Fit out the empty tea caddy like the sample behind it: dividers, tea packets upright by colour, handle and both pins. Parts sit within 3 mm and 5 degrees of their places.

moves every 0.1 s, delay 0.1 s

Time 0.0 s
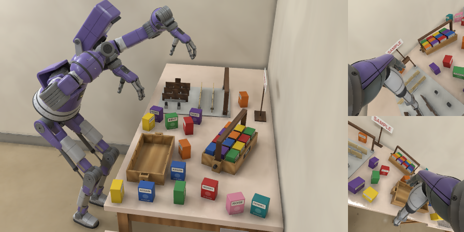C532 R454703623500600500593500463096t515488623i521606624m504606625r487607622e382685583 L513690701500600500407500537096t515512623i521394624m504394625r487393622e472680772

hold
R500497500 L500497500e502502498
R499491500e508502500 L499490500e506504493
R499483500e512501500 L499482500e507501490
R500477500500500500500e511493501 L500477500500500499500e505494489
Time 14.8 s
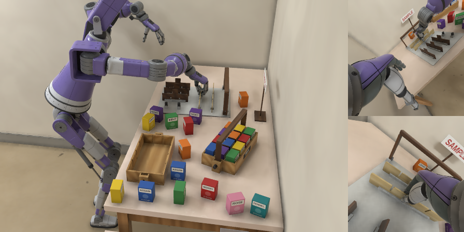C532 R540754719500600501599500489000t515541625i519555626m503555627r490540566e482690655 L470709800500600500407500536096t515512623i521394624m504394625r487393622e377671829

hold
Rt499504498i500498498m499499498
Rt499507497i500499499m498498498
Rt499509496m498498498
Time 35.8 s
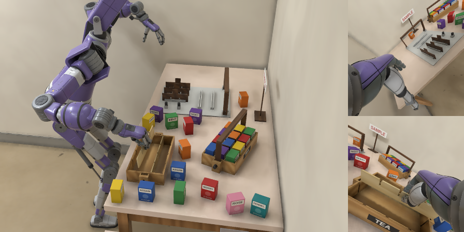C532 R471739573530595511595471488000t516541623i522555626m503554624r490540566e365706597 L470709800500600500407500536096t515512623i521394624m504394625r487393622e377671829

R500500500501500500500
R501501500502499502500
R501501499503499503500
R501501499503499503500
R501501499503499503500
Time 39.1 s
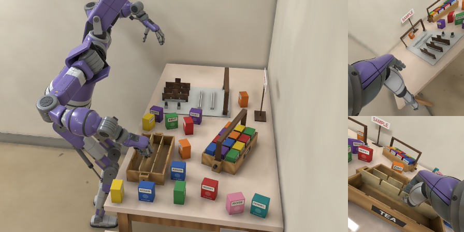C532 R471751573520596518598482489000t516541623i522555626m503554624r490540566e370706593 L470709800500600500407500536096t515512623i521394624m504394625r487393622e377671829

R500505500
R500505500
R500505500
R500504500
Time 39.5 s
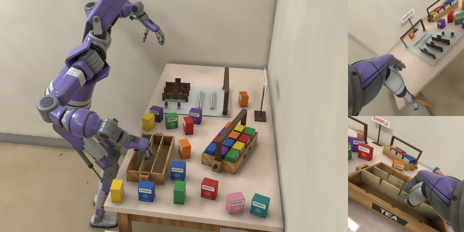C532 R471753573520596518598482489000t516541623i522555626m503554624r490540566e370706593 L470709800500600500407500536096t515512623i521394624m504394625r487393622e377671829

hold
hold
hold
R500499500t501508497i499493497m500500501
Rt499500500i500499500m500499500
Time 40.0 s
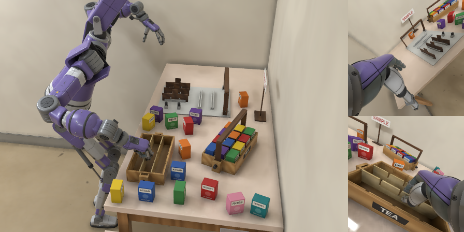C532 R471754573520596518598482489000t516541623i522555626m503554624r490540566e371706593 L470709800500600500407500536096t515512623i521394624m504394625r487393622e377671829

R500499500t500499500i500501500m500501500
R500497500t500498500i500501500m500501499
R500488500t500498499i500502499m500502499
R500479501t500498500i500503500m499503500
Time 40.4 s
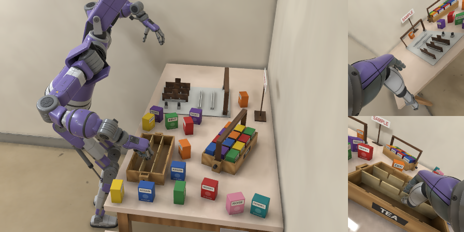C532 R471753573520596518598482489003t516539624i522557626m503556625r490540566e370706593 L470709800500600500407500536096t515512623i521394624m504394625r487393622e377671829

R502477509499497500500t500491501i500509500m500509501e499495499
R504480519498494500500t500485501i501514500m501515501e500497499
R508484533498491500500t499485501i501513500e501495498
R510488546498488501500t499489500m503509500e504494496
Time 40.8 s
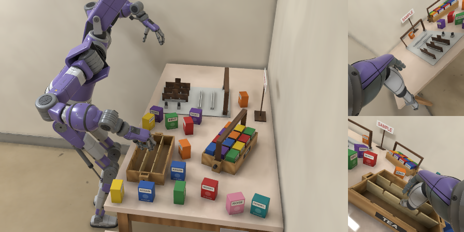C532 R473743581519597518598482498029t516526624i522570625m504570625r490540566e370703593 L470709800500600500407500536096t515512623i521394624m504394625r487393622e377671829

R512491553498486500500i501503500e507495495
R513493556498486500500e511494493
R513494555498486500500e515492491
R512495554498486500500e519492490
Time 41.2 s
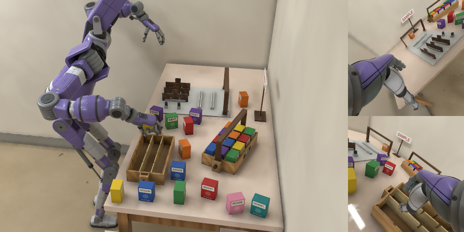C532 R478740601515597517597482516037t515521624i523573625m506573625r490540566e373701591 L470709800500600500407500536096t515512623i521394624m504394625r487393622e377671829

R512495556498486500500e524489488
R512496555498486500500e529487487
R512497555498486500500e534487487
R512496555497486500500e542484488
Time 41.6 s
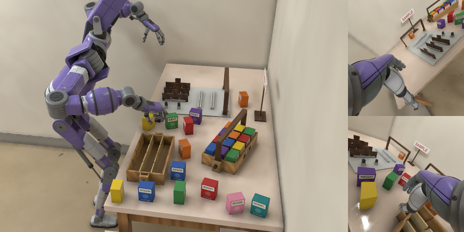C532 R482738625511598516592484536038t515520624i523573625m506573625r490540566e383696586 L470709800500600500407500536096t515512623i521394624m504394625r487393622e377671829

R512496555497486500500
R512496555498486500500
R512498554498486500500
R512498556498486500500
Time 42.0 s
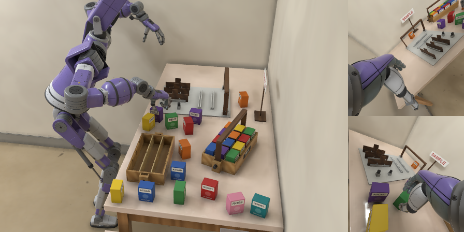C532 R487737649508599514582486556038t515520624i523573625m506573625r490540566e404688581 L470709800500600500407500536096t515512623i521394624m504394625r487393622e377671829

R512497555498487500500
R513497556498486500500
R513498554498486500500
R512498555498486500500
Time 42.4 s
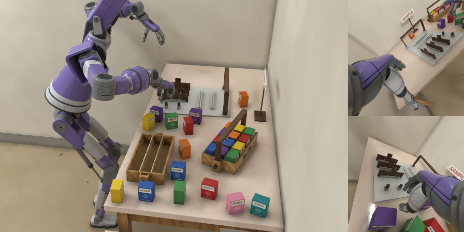C532 R493736676504599511567489574038t515520624i523573625m506573625r490540566e439674590 L470709800500600501407500536096t515512623i521394624m504394625r487393622e377671829

R512498555498487500500e556483536
R512498554498487499500e551483542
R512498554498486499500
R512499555498486500500
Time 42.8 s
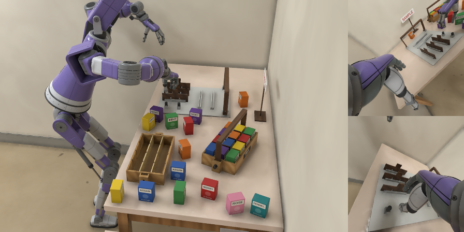C532 R498735697502600508552492585038t515520624i523573625m506573625r490540566e457669602 L470709800500600500407500536096t515512623i521394624m504394625r487393622e377671829

R512500555498487500500
R513499555498487499500e532498553
R513501556498486499500e528502555
R512502554498486500500e523509553
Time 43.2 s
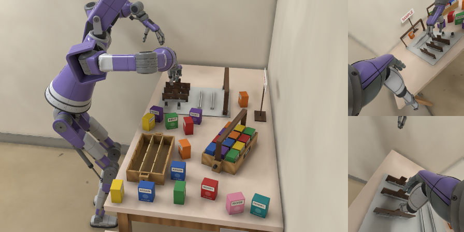C532 R503736721501600504534496594038t515520624i523573625m506573625r490540566e473666625 L470710800500600501407499536096t515512623i521394624m504394625r487393622e377671829

R512504553498487500500e519515553
R511507548498488499500e514519549
R507510535499491499500e508517536
R504513519500494500500
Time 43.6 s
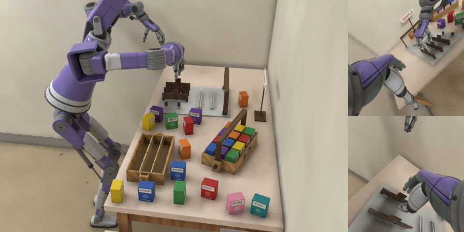C532 R507738743500600501515499599038t515520624i523573625m506573625r490540566e482672648 L470710801500600500407500536096t515512623i521394624m504394625r487393622e377671829

R502508507
hold
R501500500500500499500
hold
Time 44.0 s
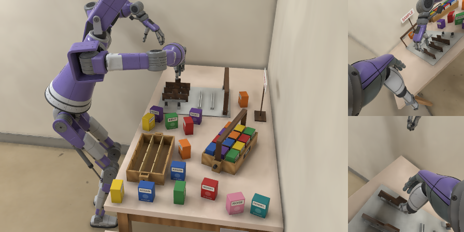C532 R508741746499600501512499599038t515520624i523573625m506573625r490540566e483676654 L470709800500600500407500536096t515512623i521394624m504394625r487393622e377671829

R500502499t500503500i500497500m500497500
R500508499t500508500i500491500m500492500
R501514499t500504500i500496500m500496500
R501516499t501511498i500495499m500495498r500500499
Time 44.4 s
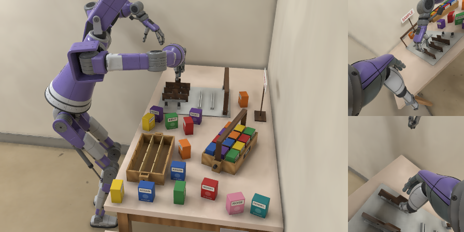C532 R508743746500600501511499599028t515525624i523568626m506569625r490540566e483677654 L470709800500600500407500536096t515512623i521394624m504394625r487393622e377671829

R501514500t500500501i500498500m500498500r500500501
R500509500t500502500i500495500m500496500r500500501
Rt499501501r500500501
R500501500t500504500i500497500m500496500
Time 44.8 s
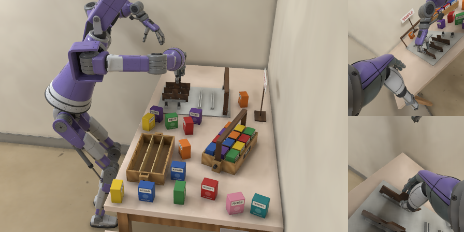C532 R508748746500600501511499599021t515528624i523564625m506565625r490540567e483681654 L470709800500600500407500536096t515512623i521394624m504394625r487393622e377671829

Rt501514496i499494498m500494498r500500498
R500500500t500501500i500499500m500499500r500500499
Rt501507498i500496499m500497499
Rt501513495i499493498m500494497r500500497
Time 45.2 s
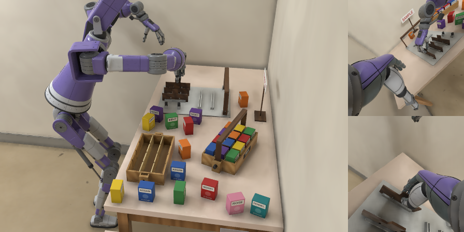C532 R508748746500600501511499599010t515535623i523560625m506561624r490540565e483681654 L470709800500600500407500536096t515512623i521394624m504394625r487393622e377671829

Rt500499500i501500500m500500501r500500501
Rt499493503i501504502m500503502
R501500499t499489504i501505502
Rt499494502i500503501
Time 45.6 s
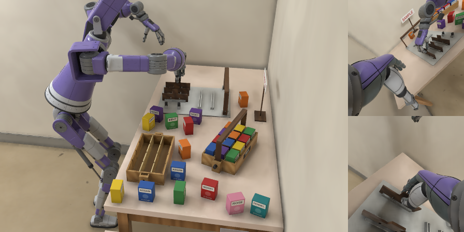C532 R508748746500600501511499599010t515535624i524560625m506561625r490540566e483681654 L470709800500600500407500536096t515512623i521394624m504394625r487393622e377671829

Rt500499500
hold
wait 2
Rt501511499i497491499m498493500
hold
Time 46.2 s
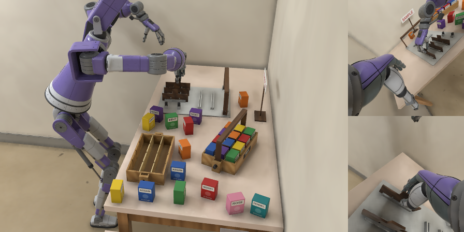C532 R508748745500600501512499599014t515532624i524562626m506562625r490540566e483681654 L470709800500600500407500536096t515512623i521394624m504394625r487393622e377671829

Ri498491499
Rt501505499i499495499
Rt501508498i499492497m500497499
Rt501512495m500495498
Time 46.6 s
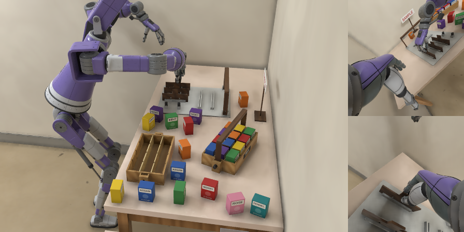C532 R508748745500600501512499599001t516539625i521555626m504556626r490540566e483681654 L470709800500600500407500536096t515512623i521394624m504394625r487393622e377671829

Rt501515494m500495498
Rt502517492i500492496m500494497
Rt503519491
Rt503521490i500490496m500493497
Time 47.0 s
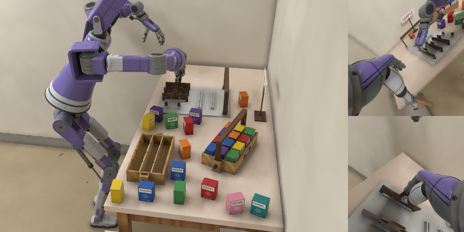C532 R508748745500600501511499599000t515541624i521555625m504555626r490540566e483681654 L470709800500600500407500536096t515512623i521394624m504394625r487393622e377671829

hold
hold
R500491500
R500480500e500485500
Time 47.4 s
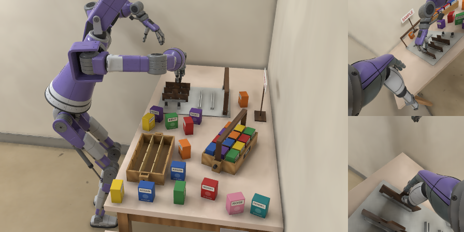C532 R508748745500600501511499599000t516542623i522555625m503556626r490540566e483681654 L470709800500600500407500536096t515512623i521394624m504394625r487393622e377671829

R500469500
R500464500499500500500
R500461500
R500461500
